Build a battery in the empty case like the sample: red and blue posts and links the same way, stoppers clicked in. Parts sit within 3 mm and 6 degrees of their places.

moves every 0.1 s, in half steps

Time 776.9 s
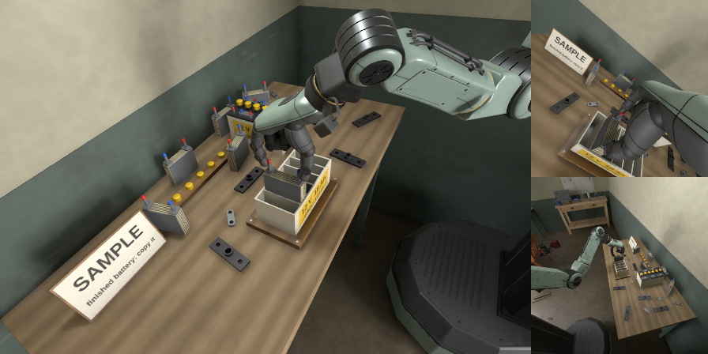C544 R495596356499600500415499552046t520511649i520597650m508554576r486551567e600570370

R502506502
R502506500
R502506500
R502506500
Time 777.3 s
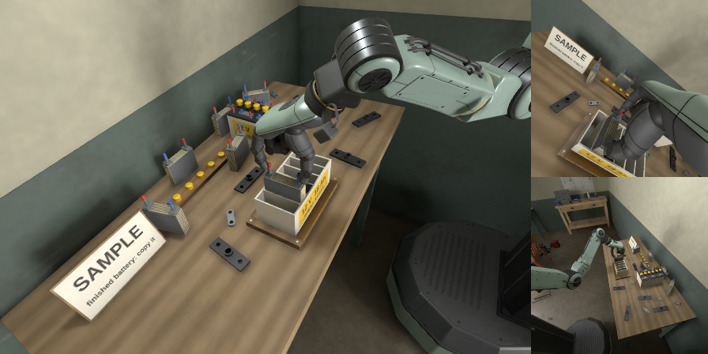C544 R495598356499600500415499552046t520511649i520597650m508554576r486551567e600571370

R500506500
R500506500
R502506500
R502506500
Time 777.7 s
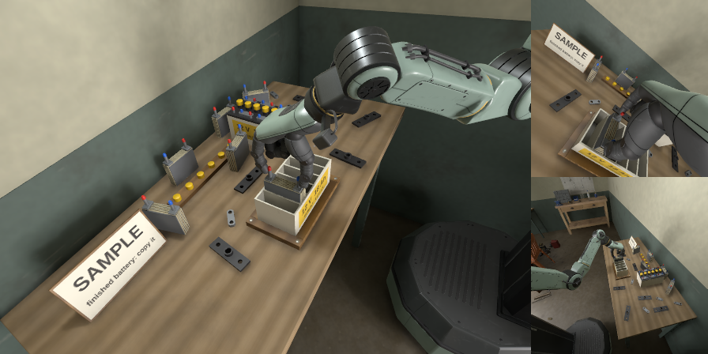C544 R495601356499600500415499552046t520511649i520597650m508554576r486551567e601571370

R502506500
R502506500
R502508500
R500508500
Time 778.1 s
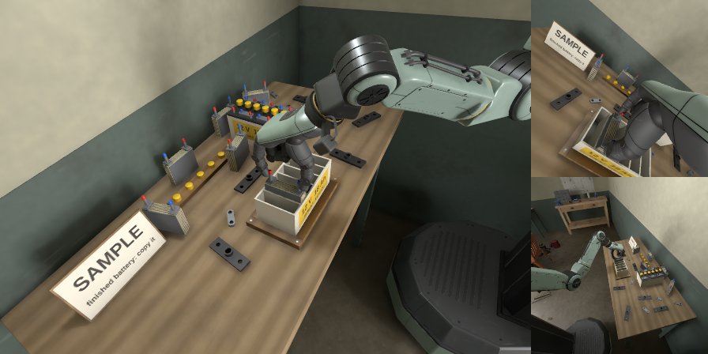C544 R495603356499600500415499552046t520511649i520597650m508554576r486551567e602572371

R500506500
R502504500
R502506500
R502506500
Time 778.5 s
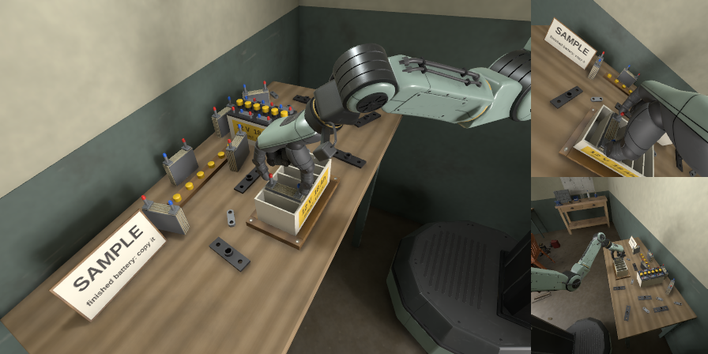C544 R495606356499600500415499552046t520511649i520597650m508554576r486551567e602572371

R500506500
R500506500
R502506500
R502506500
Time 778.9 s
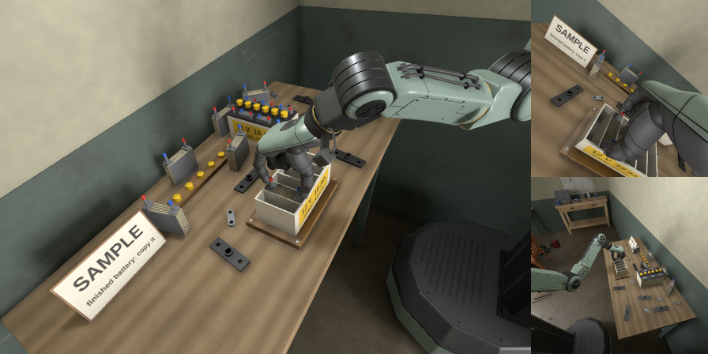C544 R495608356499600500415499552046t520511649i520597650m508554576r486551567e603572371

R500506500
hold
R502500500
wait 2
R500496500
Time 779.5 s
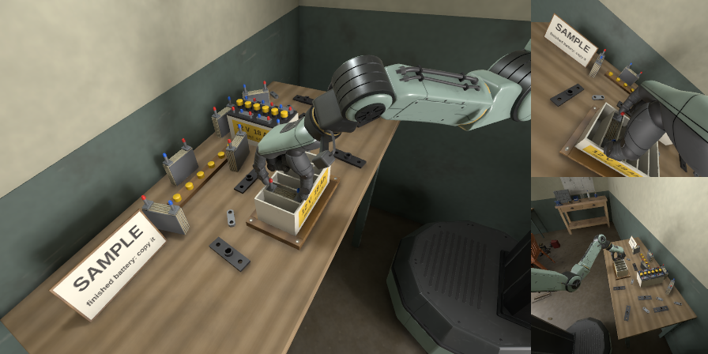C544 R495609356499600500415499552046t519511649i520597650m508554576r486551567e603572371

hold
hold
Rt503525498
hold
hold
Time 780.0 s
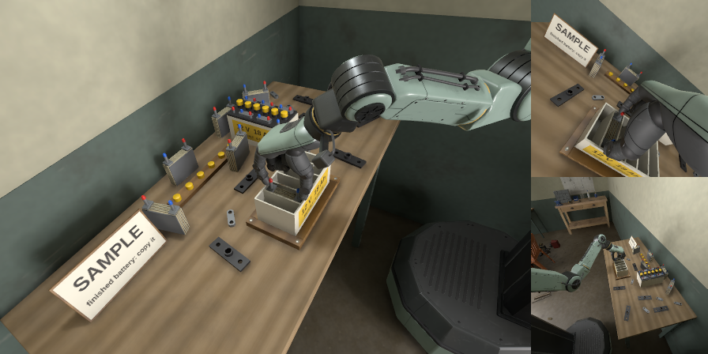C544 R495609356499600500415499552046t520511649i520597650m508554576r486551567e603572371

hold
hold
hold
R502500500498500502500t501515499i501485499
R502502500t500503500i500497500
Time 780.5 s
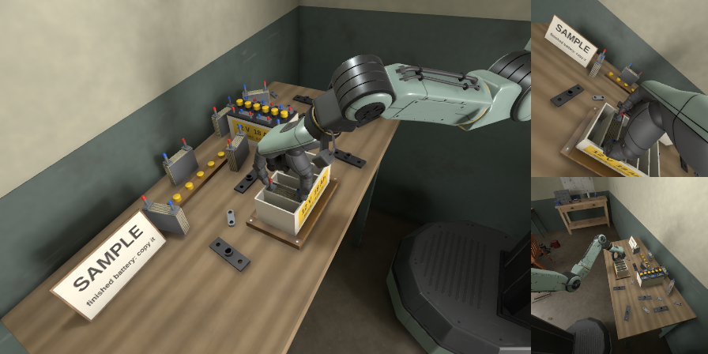C544 R495609356499600499415499552046t520510649i520598650m508554576r486551567e603572371

R504502501t500499500i500501500
hold
Rt500499500
Rt500499500i500499500
Rt500496500i500503500
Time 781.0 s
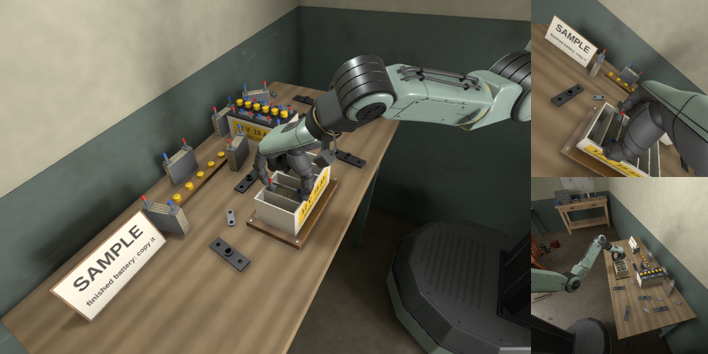C544 R495609356498600499415499552049t521508649i520600650m508554576r486551567e604573372

Rt499493500i500509500m500499505r500498505
Rt499494500i500511500m500498508r500497507
Rt499498500i500506500m500498509r500497508
R500492500i500501500m500500507r500499507
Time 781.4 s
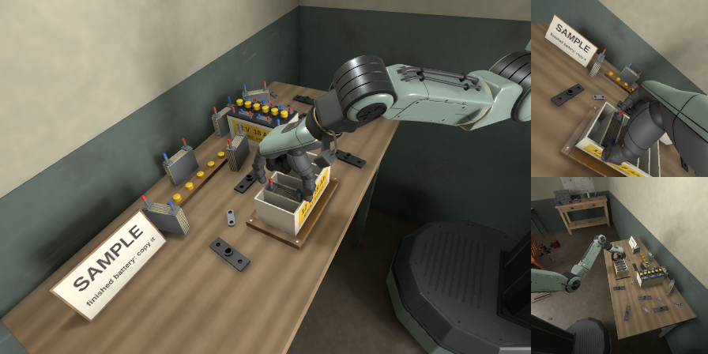C544 R496609356499600499415499552059t519503649i520610650m508551585r486548575e604573372

R500478502i500498500m500501505r500500505
R497470516500498500500
R492472543500492498500r500500502
R488476573502486498500m500500501
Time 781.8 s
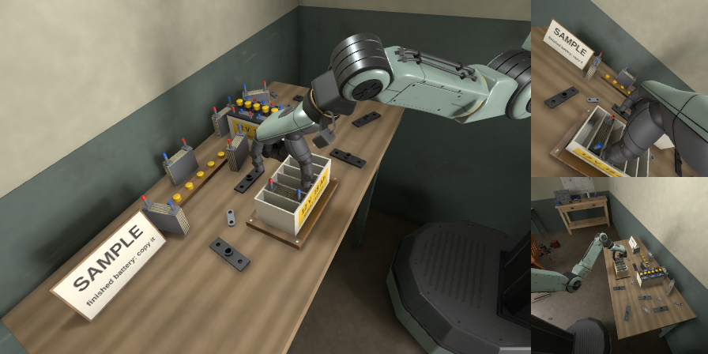C544 R494603362499600499413500549058t519503649i520609650m508552589r486548579e602572373

R482482600502482498500
R481486615502480498500
R481486621504480499500
R481488621504480499500
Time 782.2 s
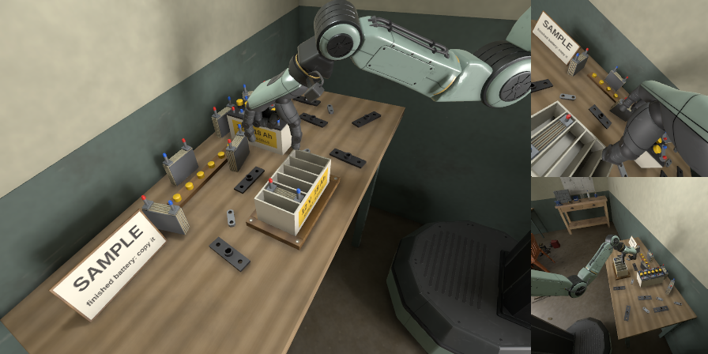C544 R490600387500600502406500535058t519503649i520609650m508552589r486548580e601573384

R480490620504480499500
R479494622506478499500
R479494622506478499500
R481496621504478499500
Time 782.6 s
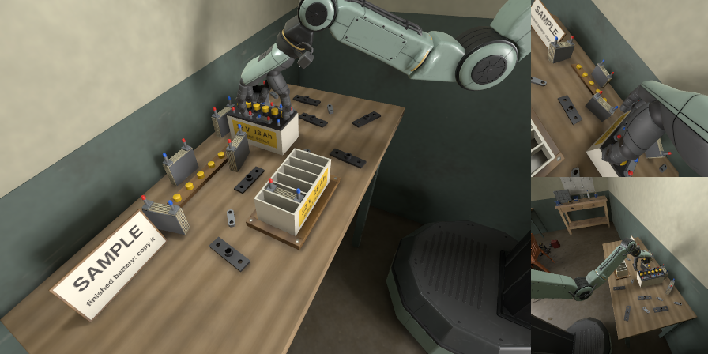C544 R486599414501600506402500519058t519503649i520609650m508552589r486548580e597570397

R481496621504480499500
R481498623506480499500
R479498622506478501500
R481502621506478501500
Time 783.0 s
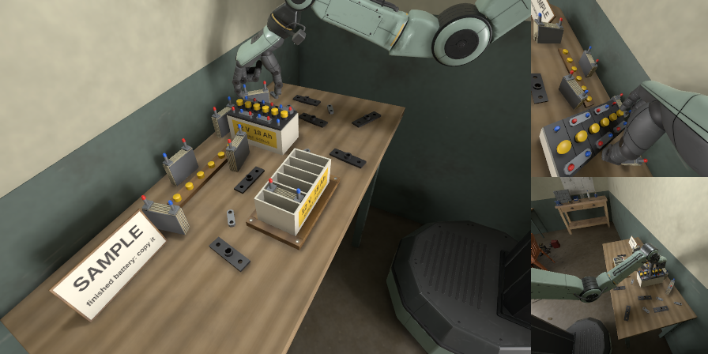C544 R482599441501600509400501502058t519503649i520609650m508552589r486548580e591563411

R481504621506480501500
R483506615504480501500
R483508603503482503500
R486512581503486503500
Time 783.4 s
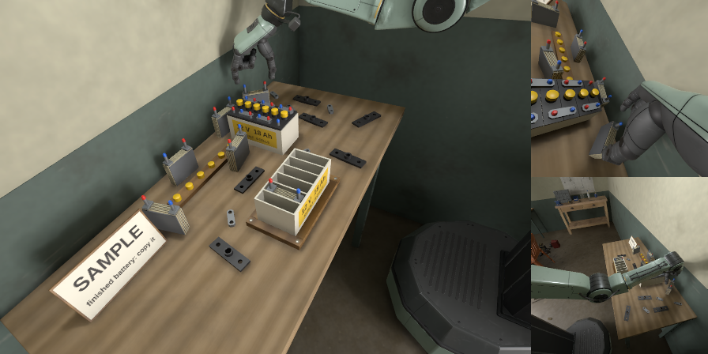C544 R478601466499599512401500488058t519503649i520609650m508552589r486548580e585551426

R493516552504490501500
R496512526
R498506508
hold
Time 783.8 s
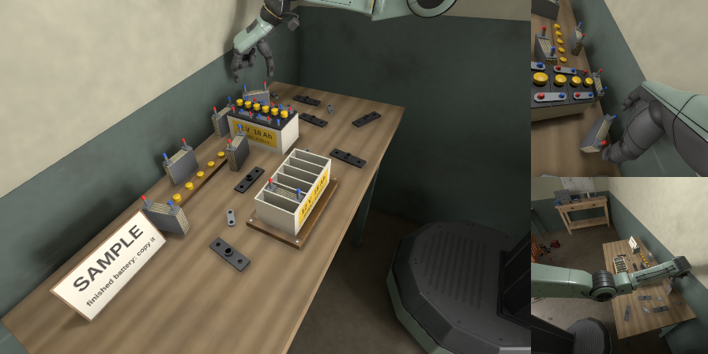C544 R477603471498599513401500484058t519503649i520609650m508552589r486548580e582545431

hold
R500500500
hold
hold
R500510500
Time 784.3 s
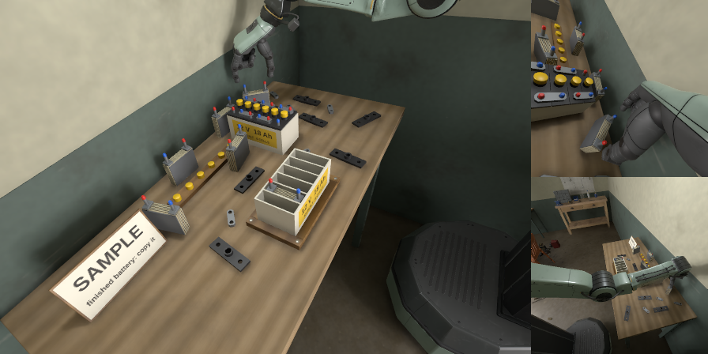C544 R477603471498599513401500484058t519503649i520609650m508552589r486548580e582545431

R500520498
R500526498500498500500
R498528498
R500522500
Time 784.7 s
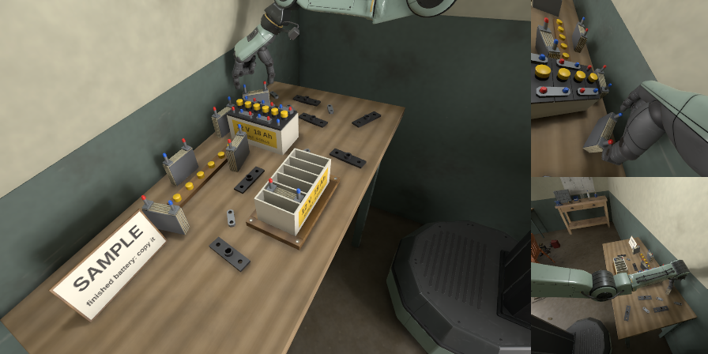C544 R477609471498599513401500484058t519503649i520609650m508552589r486548580e582544431

R500516500
R500508500
hold
hold
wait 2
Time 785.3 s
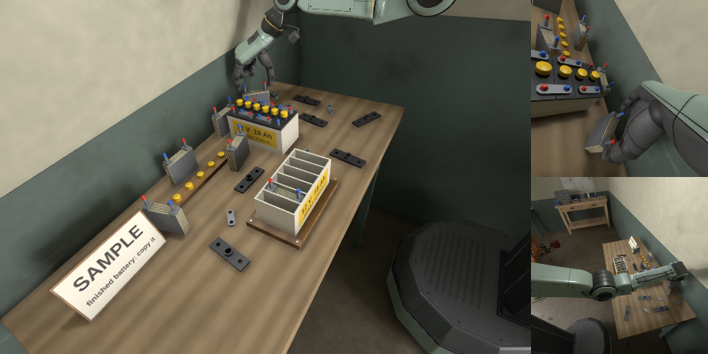C544 R477610471498599513401500484058t519503649i520609650m508552589r486548580e582544431

Rt500503500i500496500
Rt500506500i500493500
Rt500509500i500490500
Rt500511500i500490500
Rt500509500i500495500
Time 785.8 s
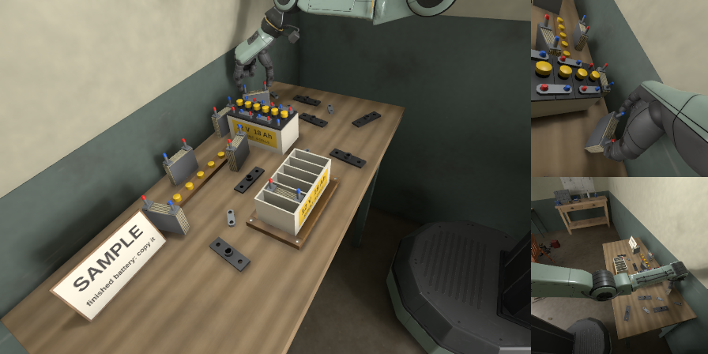C544 R477610471498599513401500484046t519511649i519600650m508552589r486548580e582544431

Rt500503500i500496500r500500499
Rt501512499i501487499m500500497r500501497
Rt501521498i502478497m500500496r500500496
Rt501522498i502477497r500500496
Rt502525498i503475497m500500496r500500497
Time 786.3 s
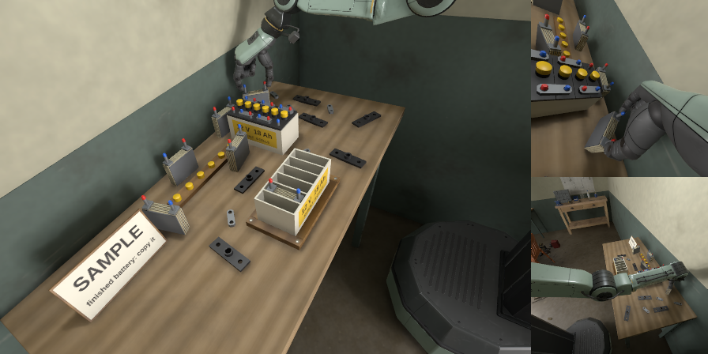C544 R477610471498599513401500484045t519511649i519598650m508552586r486548576e582544431

Rt502525497i503475497m500500496r500500497
Rm500500496r500501497
Rm500500496r500501497
Rm500500496r500501497
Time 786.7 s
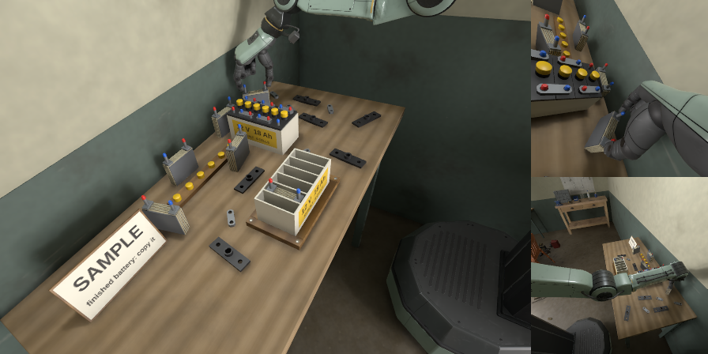C544 R477610471498599513401500484045t520512649i520598650m508552580r486549571e582544431

hold
Rm500501497r500501497
hold
hold
R500498500m500501499r500501499
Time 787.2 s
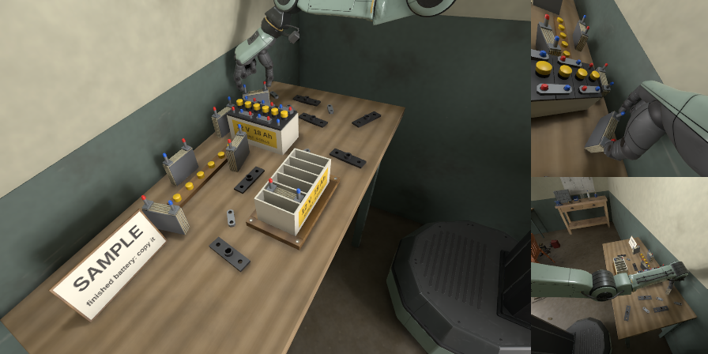C544 R477610471498599513401500484045t520512649i520598650m508553576r486551568e582544431

R500494500
R500492500
R500486500
R500476500
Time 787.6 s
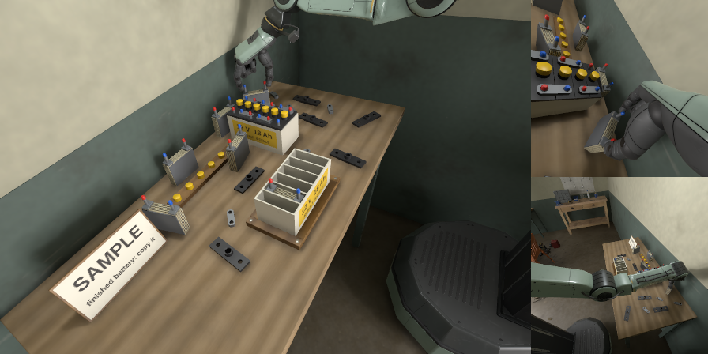C544 R477610471498599513401500484046t520512649i520598650m508554576r486551567e582545431

R500458500502500502500
R500438498
R502416490500502500500
R503398478500504500500
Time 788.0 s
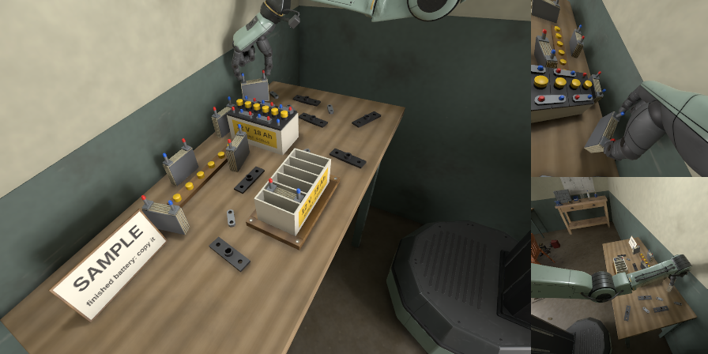C544 R477598470497599514401499484046t520512649i520598650m508554576r486551567e583546430

R506400456500508500500
R509410432500510498500
R511422412498514498500
R512434398498516498500
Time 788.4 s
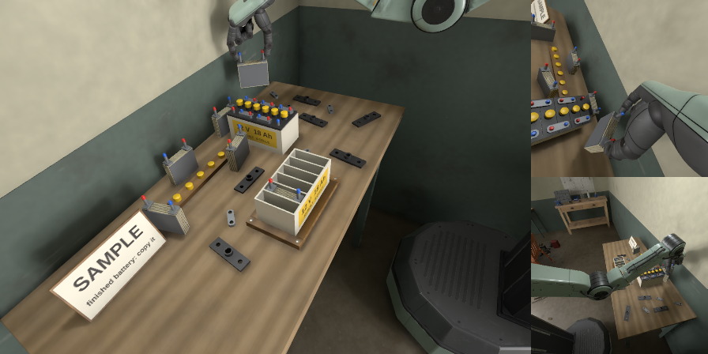C544 R479579457498599514400499492046t520512649i520598650m508554576r486551567e583551423

R512446388500518498500
R514458380500520498500
R513466376500520500500
R516476374498520500500
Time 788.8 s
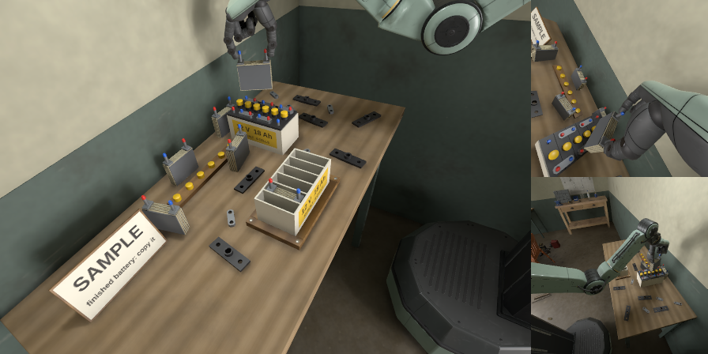C544 R482570432500599514400499506046t520512649i520598650m508554576r486551567e584557408

R516482374498520498500
R516488374500522498500
R514494374500522500500
R514500372500520500500
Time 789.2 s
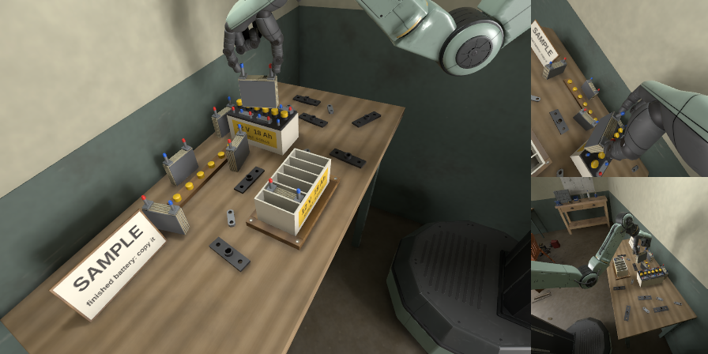C544 R485568404502599514403499523045t520512649i520598650m508554576r486551567e584560392

R516504374500520498500
R515508376500520498500
R515514378498520500500
R514522380498520500500
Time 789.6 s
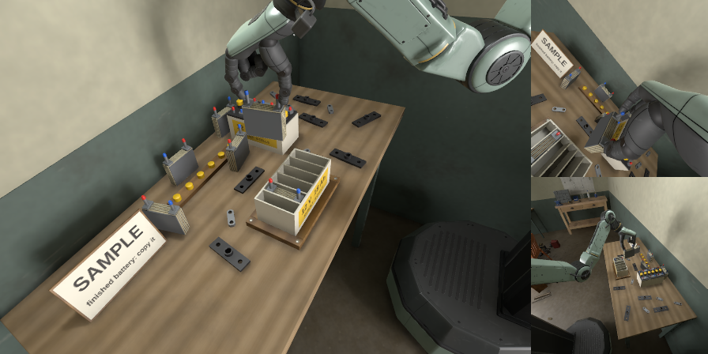C544 R488571377505599513407500538045t520512649i520598650m508554576r486551567e586560376

R513530386500518500500
R513538396500516500500
R512542417500514500500
R509544441500510500500
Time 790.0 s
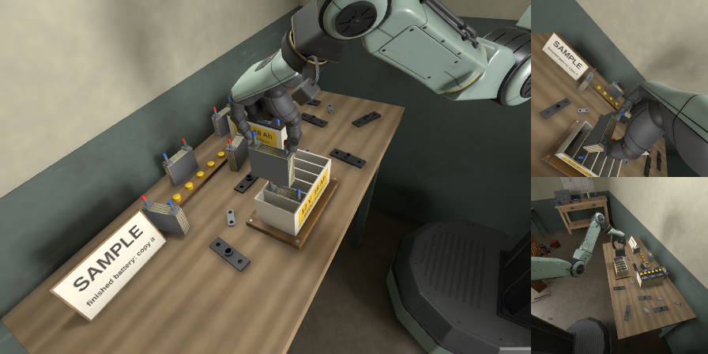C544 R490580354506599512413499549045t520512649i520598650m508554576r486551567e588559364

R506540462
R504532482498502500500
R501520494
hold
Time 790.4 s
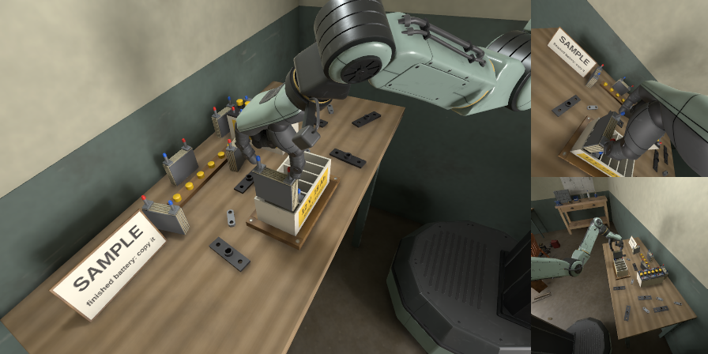C544 R491587349507599512414500552045t520512649i520598650m508554576r486551567e590560362

Rt499525497
hold
R502494500
hold
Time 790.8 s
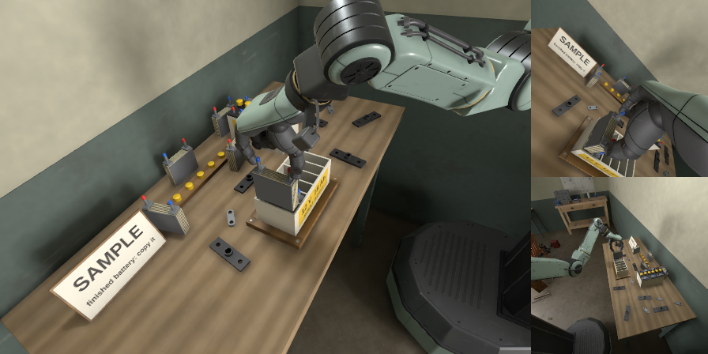C544 R491588349507599512414500552045t519512649i520598650m508554576r486551567e590560362

hold
Rt502524497
hold
R502494500
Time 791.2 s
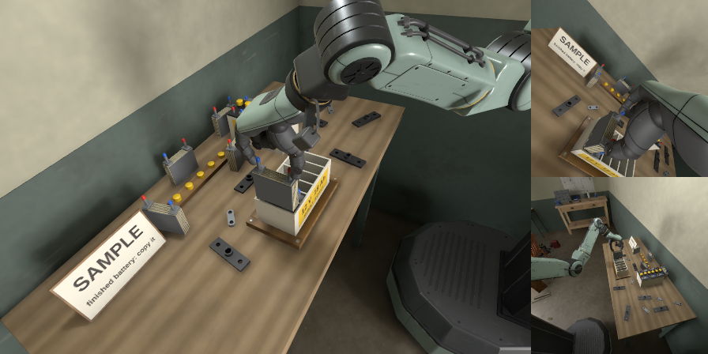C544 R491588349507599512414500552045t519512649i520598650m508554576r486551567e590560362

hold
R502494500
hold
hold
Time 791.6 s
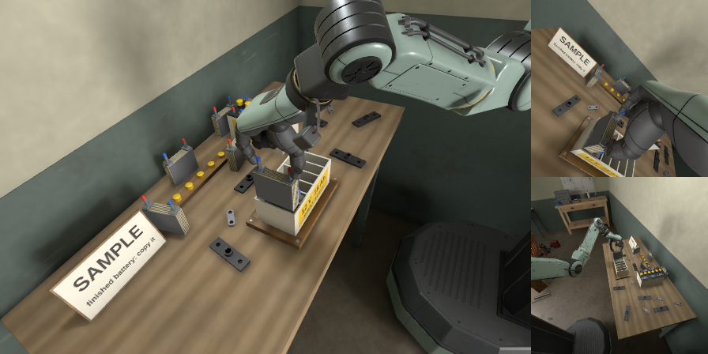C544 R491588349507599512414500552045t520512649i520598650m508554576r486551567e590560362

hold
R502498502
R502500502
R502500502502500500500
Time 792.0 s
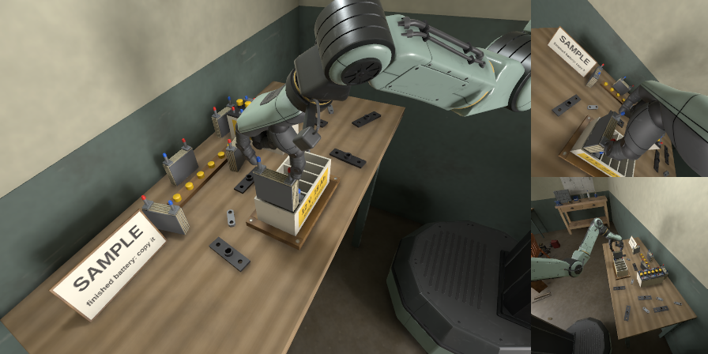C544 R491588349507599512414500552045t520512649i520598650m508554576r486551567e590560362

R502500500
R502502500
R502506500
R502506500
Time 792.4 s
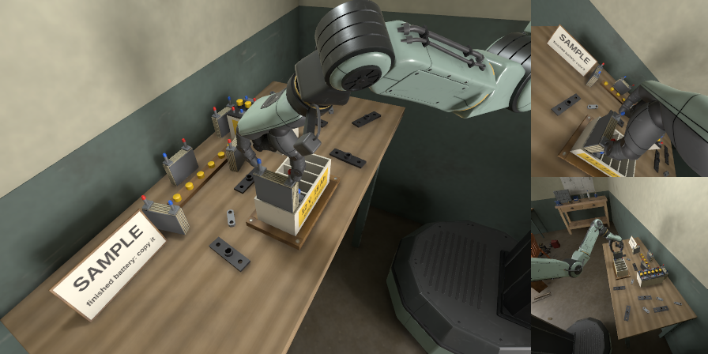C544 R491590349507599513414499552045t520512649i520598650m508554576r486551567e591561362

R502506500
R500506500
R500508500
R502506500
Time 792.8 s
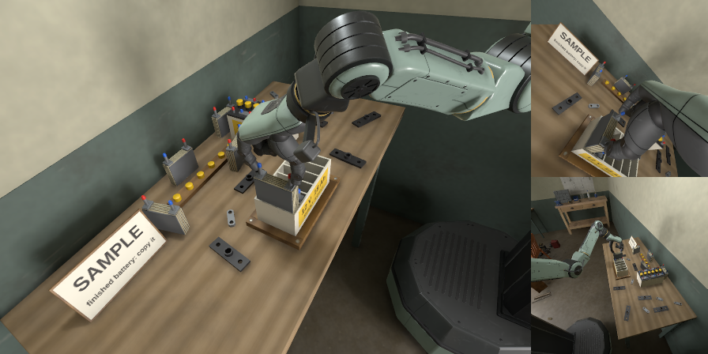C544 R491592349507599513414499552045t520512649i520598650m508554576r486551567e591561362

R502506500
R502506500
R502506500
R500506500
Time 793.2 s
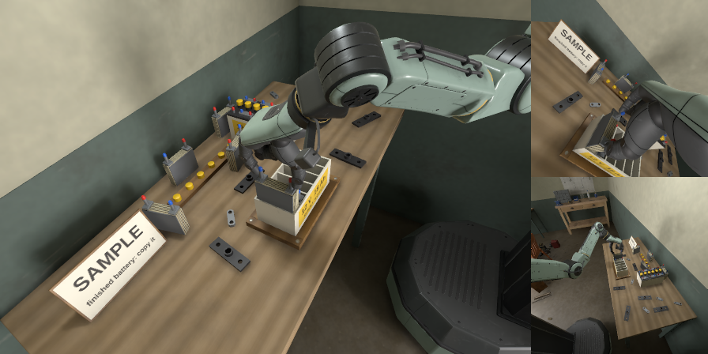C544 R492595349507599513414500552045t520512649i520598650m508554576r486551567e592562362

R500506500
R502506500
R502506500
R500506500
